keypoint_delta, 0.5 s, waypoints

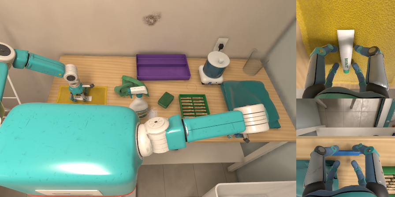R 542 958 435, 0 100 1, -74 -1 68, 47, tips 0 -30 123, 30 0 123, 0 30 123, -30 0 123. L -341 965 642, 0 100 0, 74 0 -67, 57, tips 0 36 123, 34 0 123, 0 -34 123, -34 0 123. Base. Camera 992, 6 83 56, 100 -7 0

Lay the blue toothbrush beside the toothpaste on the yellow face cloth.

R500522501504500496497500502t500500500i501500500m500501500r499500500 L500459500504499497497499503t500500500i502500500m500497500r498500500 B500500500
